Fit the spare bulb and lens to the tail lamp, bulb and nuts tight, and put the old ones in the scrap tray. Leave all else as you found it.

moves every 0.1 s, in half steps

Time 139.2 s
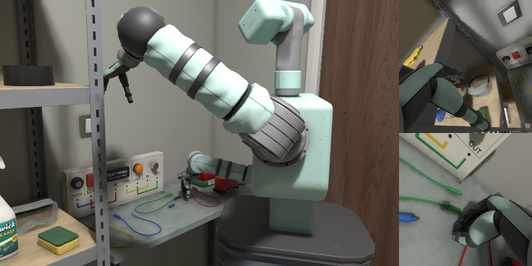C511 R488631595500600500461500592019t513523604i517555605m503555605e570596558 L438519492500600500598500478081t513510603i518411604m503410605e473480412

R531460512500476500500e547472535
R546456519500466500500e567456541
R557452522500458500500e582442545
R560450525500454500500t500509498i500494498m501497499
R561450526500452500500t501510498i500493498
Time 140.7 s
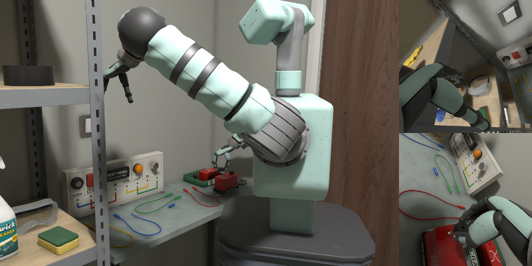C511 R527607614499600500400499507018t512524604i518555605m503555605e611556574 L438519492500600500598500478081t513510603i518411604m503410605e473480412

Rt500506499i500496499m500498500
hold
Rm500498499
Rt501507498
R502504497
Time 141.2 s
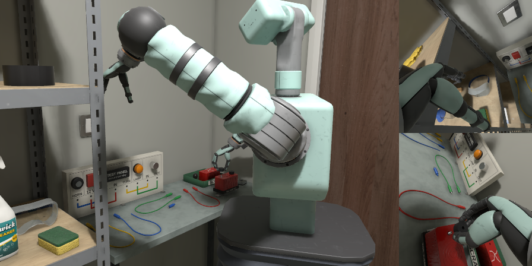C511 R527607614499600500400499507019t512523604i518555605m503555605e611556574 L438519492500600500598500478081t513510603i518411604m503410605e473480412

R504516495
R504522495
R502518497
R501514498
R501514498
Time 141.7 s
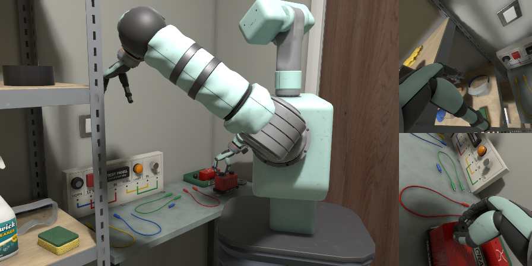C511 R528613614499600500400499507019t513524604i518555605m503555605e611560573 L438519492500600500598500478081t513510603i518411604m503410605e473480412

R502510497
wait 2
R501498498t500508498i499494498
Rt500509498m500497499
R501498498501524498500t500510497i500493498m500496499
R500500497500568497500i500493498e517500485
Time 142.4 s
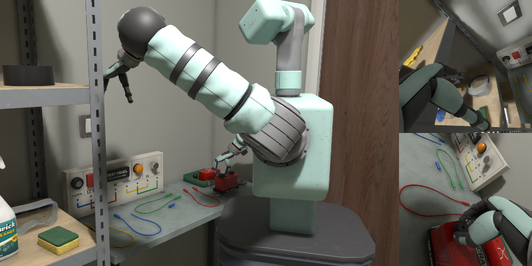C511 R528614614500600500401500515018t512524604i518555605m503555605e611560573 L438519492500600500598500478081t513510603i518411604m503410605e473480412

R500500497498596499500
R498498499502606501500t501510498e495556468
R499496502503586502500t501505499i500497499m500498499
R500496503503544502500t501500500i500501500m500499500
Rt501500500m500501500
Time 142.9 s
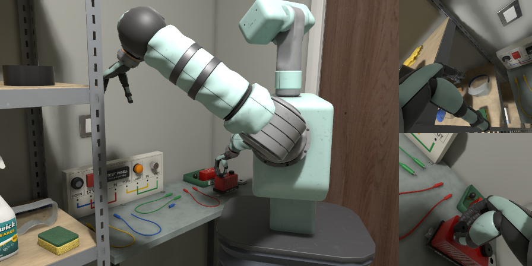C511 R527614614500600500437500578019t512523604i519555605m503555605e610569567 L438519492500600500598500478081t513510603i518411604m503410605e473480412

Rt500499500i500502500m500502500
Rt500499500i500503500m500503500
Rt500498499i500503500m500504500
Rt500498499i500503500
R501496496
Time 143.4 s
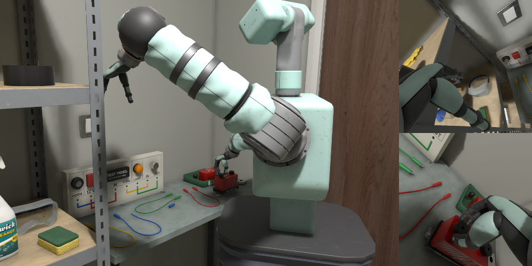C511 R527614614500600501437499578026t512520604i519558605m503559605e610570567 L438519492500600500598500478081t513510603i518411604m503410605e473480412

Rt500499500m500501500
Rt500499501i500501500m500501500
R502498497498476499500i499501500
R504498495498432499500i499501500
R502498497498402499500t501499500m501501500e513428536
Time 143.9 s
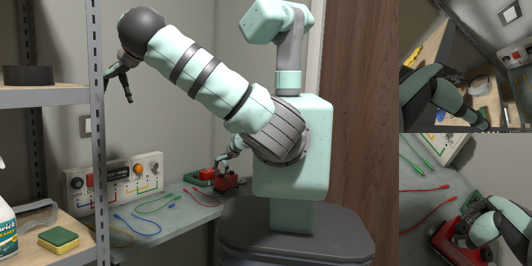C511 R527615614501600500421501561029t512518604i518560605m503560605e612564569 L438519492500600500598500478081t513510603i518411604m503410605e473480412

R504496498499392502500t501499500
R503492490500416503500
R500490472500460503500i500501500
R506492467
R517494482
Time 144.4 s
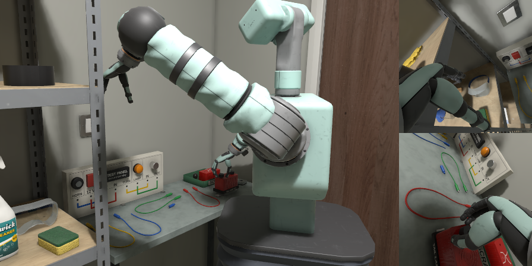C511 R528614610500600500400500507031t513518604i518561605m504561605e613556573 L438519492500600500598500478081t513510603i518411604m503410605e473480412

R519496505
R508496525
R504498537
R508498537m499494499
R516498531m499494499
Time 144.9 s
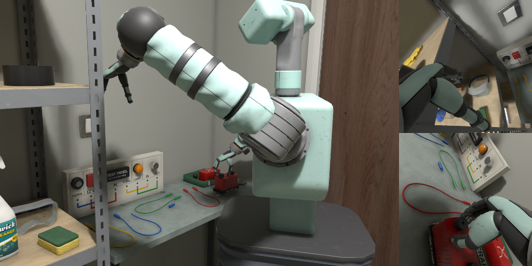C511 R530614615500600500400500507033t513518604i518565605m504562605e611556574 L438520492500600500598500478081t513510603i518411604m503410605e473480413

R524498522i499495500m500498500
R527496508i499493500
R527496496i500492499m500501500
R522496482i500493499m500501500
R518496471i501494499
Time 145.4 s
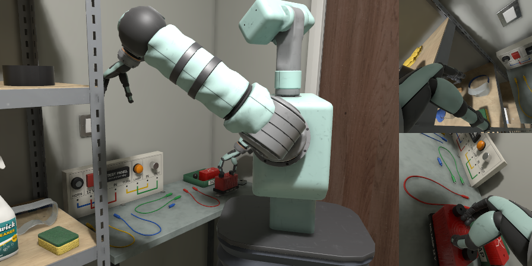C511 R536614618500600500400500508030t513517604i516560605m503561605e614556572 L438519492500600500598500478081t513510603i518411604m503410605e473480412

R509496463
R498498460
R490500464500498500500i501502501
R483502466i500503501m501505502
R477502477i500504501m501509503
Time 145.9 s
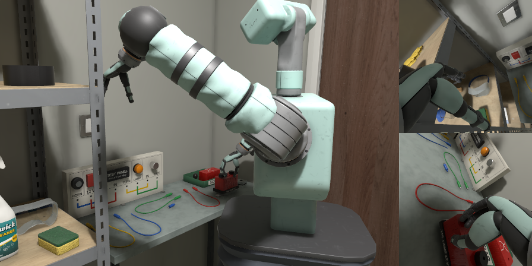C511 R536613609499600501400499508026t513517604i518558605m503554603e618555569 L439519492500600500598500478081t513510603i518411604m503410605e473480412

R473502492m501511503
R475502506m501512503
R478502521m500513504
R485500532m499510503
R496500537m499506502
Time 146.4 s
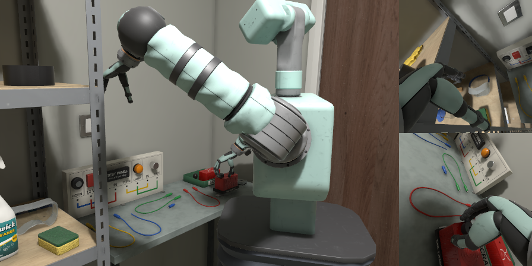C511 R530614611500600500400500507034t513518604i518561606m505568607e613556573 L438519491500600500598500478081t513510603i518411604m503410605e473480412

R504498537m498500500
R512496530m499496499
R519496521i499495499m499494498
R527496511m500494498
R528496500i499492498
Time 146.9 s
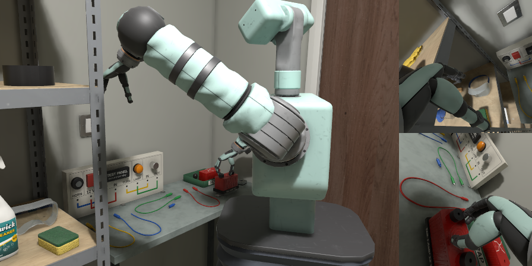C511 R533614619500600500400500507035t513517604i518566606m503563605e612556574 L438519492500600500598500478081t513510603i518411604m503410605e473480412

R526496487i500491499m500498500
R520496475
R512498466i501495499
R501498460i501499500
R493498461i501501500
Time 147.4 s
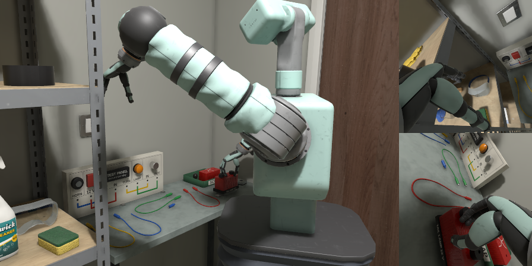C511 R537614614500600501400500508027t513517604i517556604m502559605e617555570 L438519492500600500598500478081t513510603i518411604m503410605e473480412

R486500463i500504501
R478500473i500504501m501507502
R474502487m501510503
R473502502m501511503
R476502514m500513503
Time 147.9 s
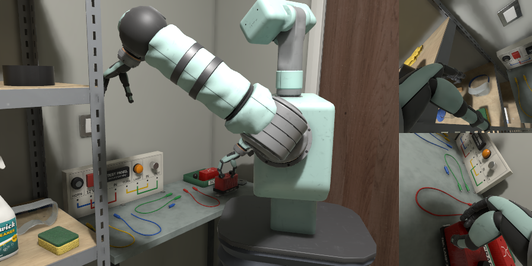C511 R533614608500600500400500507027t513518604i518561605m504555603e616555571 L439519491500600500598500478081t513510603i518411604m503410605e473480412

R483502528m500513503
R491500537m499510502
R500500538
R509498533m498498500
R520496526m499494499
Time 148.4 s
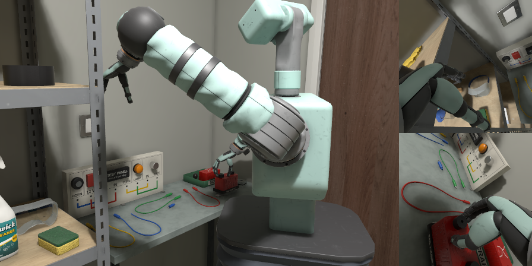C511 R530614616500600500400500507036t513517604i518565606m504568606e611556574 L438520493500600500598500478081t513510603i518411604m503410605e473480413

R524494514i499495499m499493499
R529496502i499493499
R526496490i500492499
R522496479i501492499
R515498468i501494499
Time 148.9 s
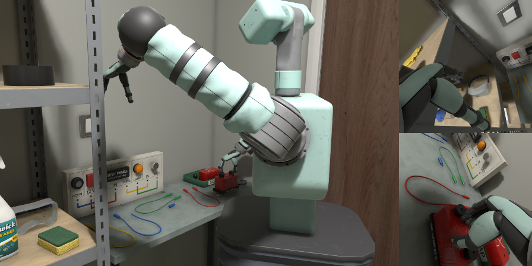C511 R536614618500600500400500507030t513517604i516559605m503561606e614556572 L438519492500600500598500478081t513510603i518411604m503410605e473480412

R506498461
R496496461i501501500
R489500463i501503501
R481502469i501504501m501505501
R475502480m501509502
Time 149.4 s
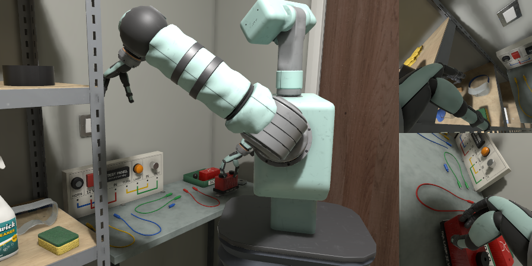C511 R536614609499600501400499508026t513517604i518559605m503554603e618555569 L439519492500600500598500478081t513510603i518411604m503410605e473480412

R474502494i500502500m501511503
R474502510m501512503
R480502525m500513504
R488500534m500513503
R498502542m499508502
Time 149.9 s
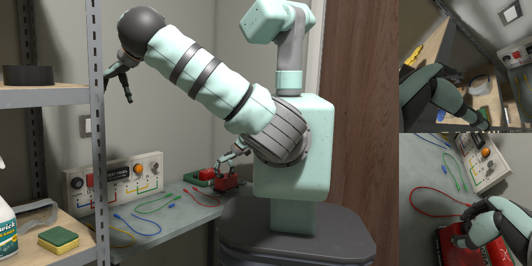C511 R530614611500600500400500507034t513518604i518561605m505567606e613556573 L438519491500600500598500478081t513510603i518411604m503410605e473480412

R508500542m499501500
R506496531m498495499
R496494517i499495500m499493499
R489494507i499496500m499493499
Ri500499500
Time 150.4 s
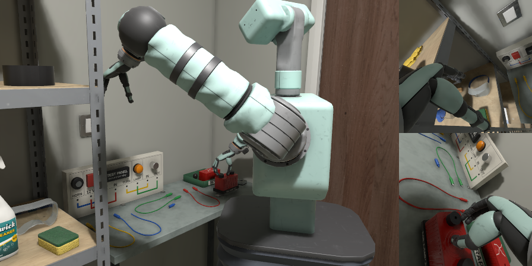C511 R529614619500600500400500507032t513517604i518561605m504563606e609556576 L438519492500600500598500478081t513510603i518411604m503410605e473480412

R498498499
Ri500501500
hold
hold
R497496478
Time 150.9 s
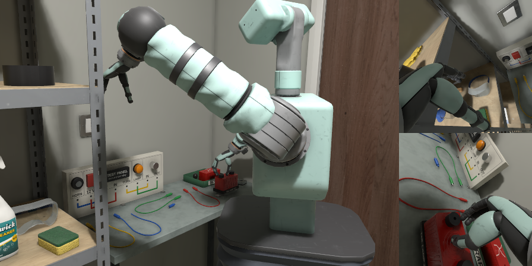C511 R529614619500600500400500507031t513517604i518561605m503561605e609557576 L438519492500600500598500478081t513510603i518411604m503410605e473480412

R494496457
R494496449
R501494454
R513496474
R521498496
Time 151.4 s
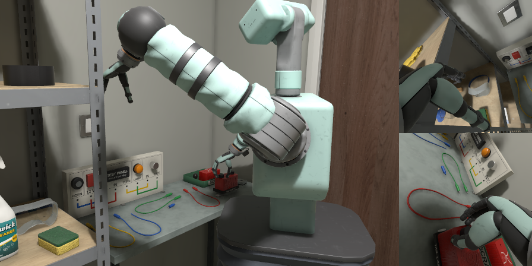C511 R529614609500600500400500507031t513517604i518561605m503561605e613555573 L438519492500600500598500478081t513510603i518411604m503410605e473480412

R516498515
R509498530
R507498539
R507498539m499493498
R500496528m500495499
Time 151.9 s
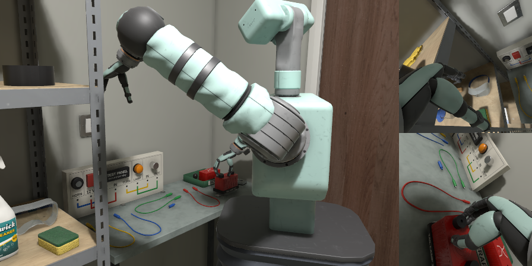C511 R530614617500600500400500507034t513517604i518566606m503561605e611556575 L438519492500600500598500478081t513510603i518411604m503410605e473480412

R489496514i499494499m500499500
R484496488
R488498467i500499500m500501500
R494496472m500501500
hold
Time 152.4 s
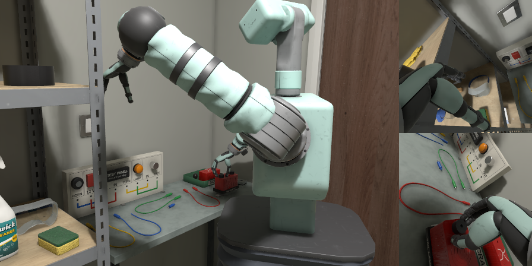C511 R528615614500600500400500507030t513517604i518561605m503561605e610556575 L438519492500600500598500478081t513510603i518411604m503410605e473480412

hold
Rt500502500i500497500m500498500
R501498498t500508500i500492500m500492500
Rt500503500i500497500m500499500
Rt501511498i500494498m500497499
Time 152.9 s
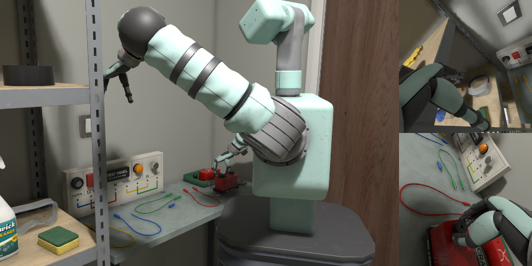C511 R528615614500600500400500507022t513522604i518556606m503556605e610556575 L438519492500600500598500478081t513510603i518411604m503410605e473480412

Rt502518494i500489496m500496498
Rt501514496i500491497m500496499
R501496498500508500500m500497499
R501496498500544500500t501515496i499489497m500497499e513500490
R501498496500582500500t502516495e521506481
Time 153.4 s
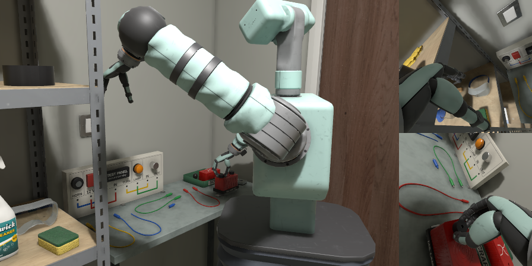C511 R528615614501600500402501521018t513524604i518555605m503554604e611556574 L438519492500600500598500478081t513510603i518411604m503410605e473480412

R501496496500600500500t502518494i499487496m500497499e511534473
R500496497502604501500t503520493i499486496m501496499
R500496500502604501500t504522492i499484494m501494498
R500496500502606501500t505523491e449586480
R500496500500606500500t505524491i498482494m500493498
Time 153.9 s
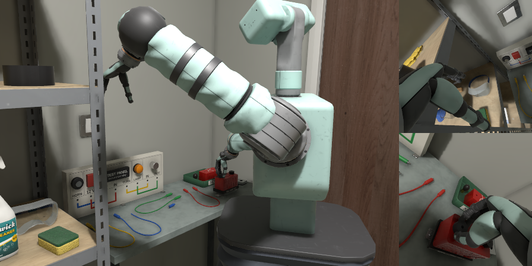C511 R528615614499600500461500592017t511525604i519554605m504554604e607572568 L438519492500600500598500478081t513510603i518411604m503410605e473480412

R500496500501598498500t505525490i498483494
R501496498501560498500
hold
R502496497500504497500t510526490m500493497
hold
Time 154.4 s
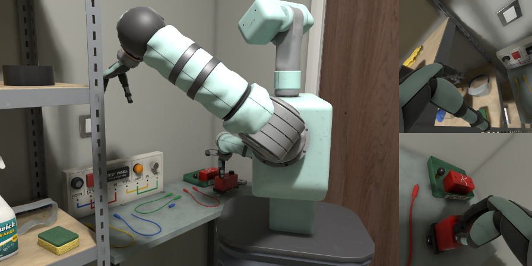C511 R527615614500600500507500600016t508525604i518554605m503553604e596583565 L438519492500600500598500478081t513510603i518411604m503410605e473480412

hold
R501496498t508520493i499488496m501495498
Rt502507499i500496499m500499500
Rt499500500i500501500m500501500
Rt500499500i500501500m500502500
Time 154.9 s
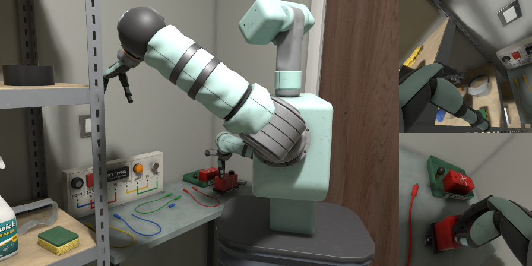C511 R527615614500600500507500600019t508523604i518555605m503554604e596583565 L438519492500600500598500478081t513510603i518411604m503410605e473480412

Rt500499500i500502500m500502500
Rt501498500i500502500m500503500
Rt501494500i500505500m500505500
Rt504494500
Rt504496500m500504501
Rt503499500
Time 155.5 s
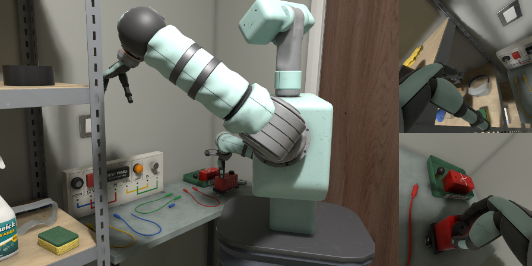C511 R527615614500600500507500600031t512517604i518561605m503561605e595583565 L438519492500600500598500478081t513510603i518411604m503410605e473480412

hold
Rt501501500
Rt501503500i500498500m500497500
Rt501509500i500492500m500495500
Rt500510500i500490500m500495500
R500496497t500504500i500495500m500495500
Rt500498500i499500500m500495500
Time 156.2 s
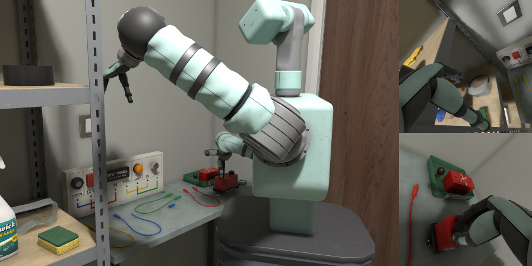C511 R527615614500600500507500600021t512521605i518555606m503555606e595583565 L438519492500600500598500478081t513510603i518411604m503410605e473480412

Rt500502499i500497499m500499499
Rt501514496i499489497m501497498
Rt502524492i499483494m501495497
R502496497500504500500t503524492m501494498
R502496497500528500500t502523492m500494498
R501496498502556501500t502523492i500484494
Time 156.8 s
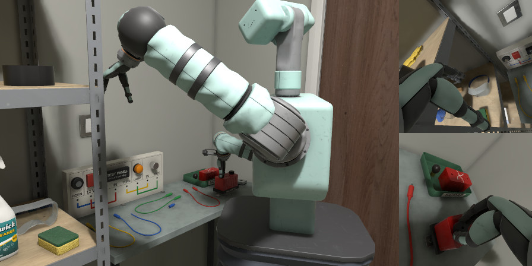C511 R527615614500600500522500598017t512524604i517554605m504554605e592586564 L438519492500600500598500478081t513510603i518411604m503410605e473480412

R503496500502568501500t503524490i500482493m500493497
R503494500500570500500t506527489i499481493m500492497
R503494500500570500500t508530487i498481492m500491497e361552443
R504496498501564498500t508524491i498486494m500493497e361534443
R504496495500540497500t504508498i499496498m500498499
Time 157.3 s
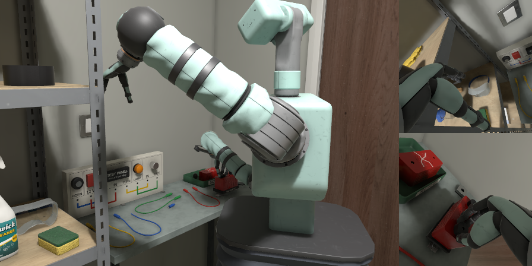C511 R527615615499600500574501567015t506525603i521550605m503555605e560600550 L438519492500600500598500478081t513510603i518411604m503410605e473480412

Rt503499500i499502500m501500500
Rt503497500i499502500m500500499
Rt503497500i499502500m500501499
Rt502498500i500502500m500502500
Rt502495500i500507500m500506500
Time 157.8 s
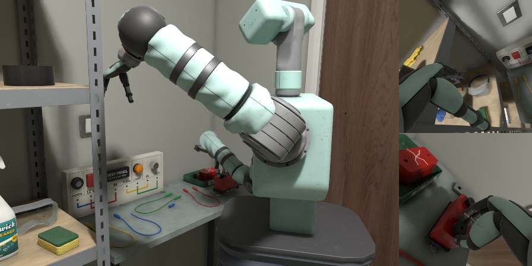C511 R528615614500600500576500565022t508521603i520555605m503557604e556601548 L438519492500600500598500478081t513510603i518411604m503410605e473480412

Rt503496501i499508500m500505501
Rt504497501i498506500
Ri498502500
R504496498500494500500
R504496498502458501500e566498514
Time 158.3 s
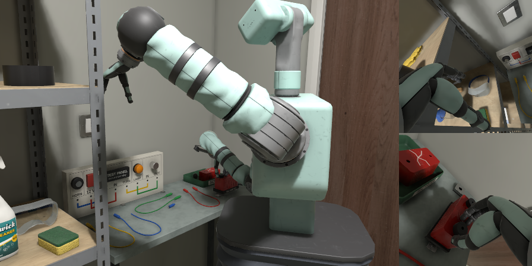C511 R527615615500600500572500570031t512517604i518561605m503561605e557601549 L438519492500600500598500478081t513510603i518411604m503410605e473480412

R501496498502418501500
R502496497500398500500t501500500
R502496494500400500500
R502496494500438500500
R499496494499476502500
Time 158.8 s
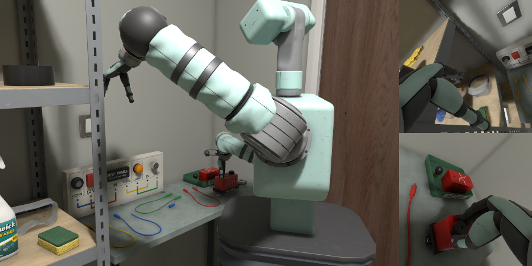C511 R528615614500600501508499600031t513517604i518561605m503561605e591590560 L439519492500600500598500478081t513510603i518411604m503410605e473480412

hold
Rt500503500i500498500m500497500
Rt500508500i500492500m500492500
Rt500503500i500497500m500499500
Rt501513497i500493498m500496498
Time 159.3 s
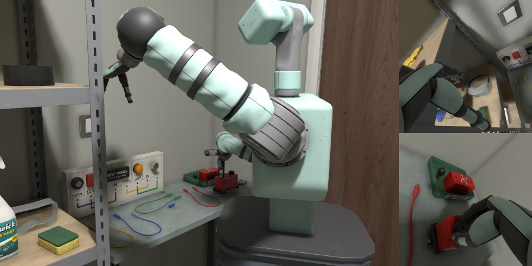C511 R527615614500600500507500600022t513522604i518557605m503557605e592589560 L438519492500600500598500478081t513510603i518411604m503410605e473480412

Rt500499500i500497500m500496500
Ri500501500
R501496498t500501500i500501500m500501500
Rt501515496i499493498m500499498
Rt502525491i499485495m501494497
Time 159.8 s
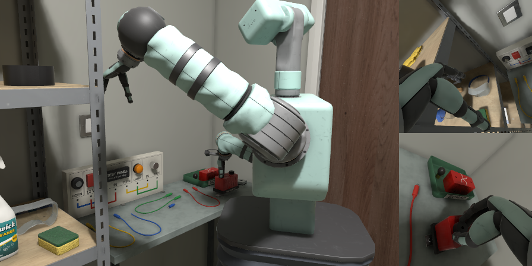C511 R527615614500600500507500600019t513524604i518555605m503555604e592589560 L438519492500600500598500478081t513510603i518411604m503410605e473480412

Rt502518494i499489497m501495498
R503496500500506500500t502518494i499489497m500494498
R503496500500530500500t502519493i499488496m500494498
R503496500500556500500t503522491i499486495m500493497e421542478
R502496501500568500500t504526489i500484494
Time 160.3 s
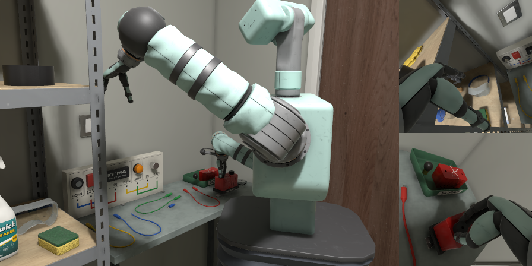C511 R527615614499600500534501594017t511524604i518554604m503554604e583594557 L438519492500600500598500478081t513510603i518411604m503410605e473480412

R502496501501570498500t506529488i499483494m500492497
R503496500501568498500i499485494
R504496498501564498500t508529487
R505496497501540498500t511529487
R507496495
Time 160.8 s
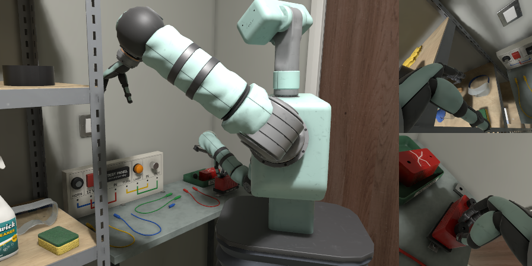C511 R527615615500600500575500566015t507525603i519552604m503555605e555601548 L438520492500600500598500478081t513510603i518411604m503410605e473480412

R507496495500502500500m501490496
hold
Rt513528488
Rt510522492i498489496m500493497
Rt503508498i499496499m500497499
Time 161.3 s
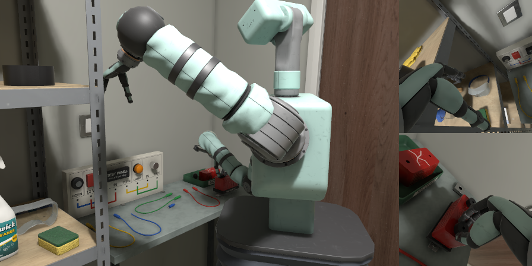C511 R527615615499600500576500566016t508525603i519553604m503555604e555601547 L438519492500600500598500478081t513510603i518411604m503410605e473480412

Rt499500500i500501500m500501500
Rt499499500i500501500m500501500
Rt500499500i500502500m500502500
Rt500499500i500502500m500503500
Rt501494500i500505500m500505500
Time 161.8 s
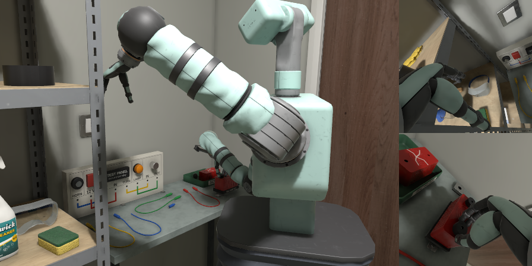C511 R527615614500600500576500565022t507522604i519556605m503558605e555601547 L438519492500600500598500478081t513510603i518411604m503410605e473480412

R501496498t504494500i499506500m500503500
Rt505495500m500502500
Rt504499501i499502501
Rm500501501
hold
hold
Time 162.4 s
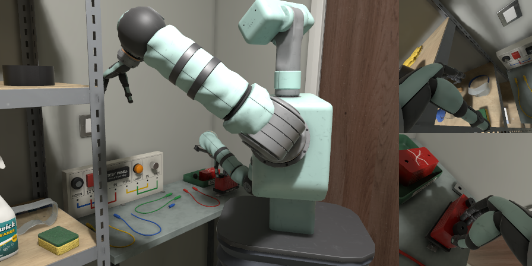C511 R527615614500600500576500566031t512517605i518561606m503561606e555601547 L438519492500600500598500478081t513510603i518411604m503410605e473480412

Rt501500500
hold
R501496498500494500500e501500496
R501496498500462500500e547502502
R501496498500428500500
R502496497502410501500
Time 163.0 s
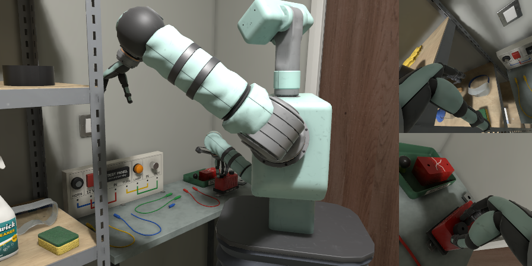C511 R527615615500600500548500588031t513517605i518561606m503561606e566601549 L438520492500600500598500478081t513510603i518411604m503410605e473480412

R504496495500412500500
R504498495500444500500
hold
R498496496e509494507
Rt500504500i500496500m500496500e503496505
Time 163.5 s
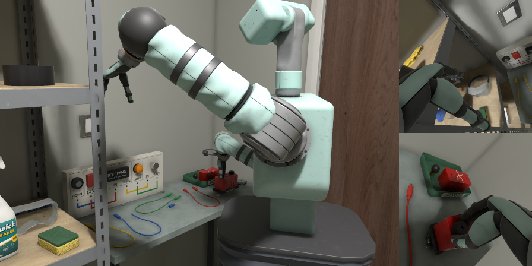C511 R527615614500600501516499599031t513517605i518561606m503561606e586594556 L438519492500600500598500478081t513510603i518411604m503410605e473480412

Rt500506500i500494500m500494500
Ri500494500
Rt500505500i500494500m500494500
Rt500501500
Rt501511497i499492498m501497499
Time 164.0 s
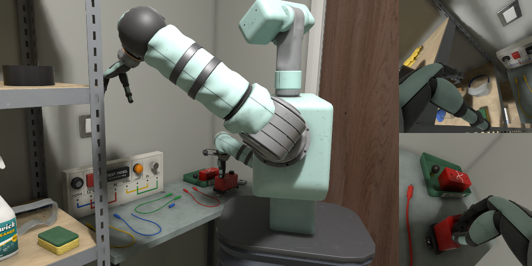C511 R527615614500600500516500599020t513522605i518555606m503554606e586594556 L438519492500600500598500478081t513510603i518411604m503410605e473480412

Rt502521493i499486495m501495497
Rt502528489i499482493m501493496
R501496498500504500500t502523491i499485494
R501496498500526500500i499484494m500492497
R501496498500548500500
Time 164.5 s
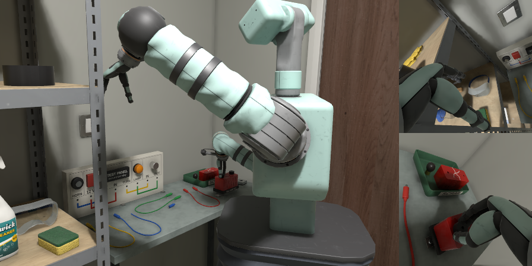C511 R527615614500600500529500596017t511524604i519553605m504553605e582596554 L438519492500600500598500478081t513510603i518411604m503410605e473480412

R501496498500558500500t504525491
R502496497500562500500t506528489i498483493m500491496
R504496498500562500500t509531487i497482492m500489495
R502496497501558498500t511532486i497481492
R502496497501536498500t513532486
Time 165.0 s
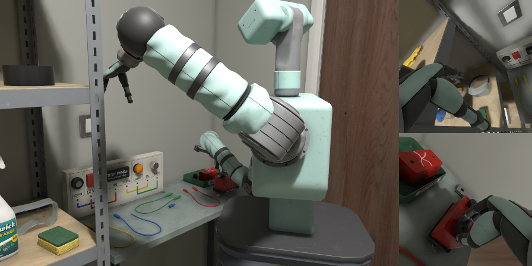C511 R527615615500600500574500567015t506525604i518552605m503554605e555601546 L438519492500600500598500478081t513510603i518411604m503410605e473480412

Rt514532486i499480491
hold
hold
Rt507517495i499490496m501494498
Rt499500500i500499500m500500501
Rt499499500i500501500m500501500
